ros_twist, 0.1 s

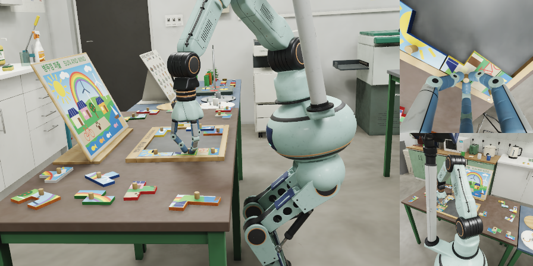R 302 408 31, -1 0 -100, -100 -4 1, 11, tips 0 -14 147, 11 6 147, -11 7 147. Base. Camera 142 1630 402, 10 -96 -26, -99 -9 -6

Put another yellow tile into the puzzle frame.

twist: {linear: {x: 0.000, y: 0.000, z: 0.000}, angular: {x: 0.00, y: 0.00, z: 0.00}}
gripper: {position: 0.024}
thumb: {thumb_x: 0.000, thumb_y: -0.020, thumb_z: 0.001}
index: {index_x: 0.023, index_y: 0.015, index_z: 0.000}
middle: {middle_x: -0.022, middle_y: 0.015, middle_z: 0.000}
cmd_vel: {linear: {x: 0.000, y: 0.000}, angular: {z: 0.00}}
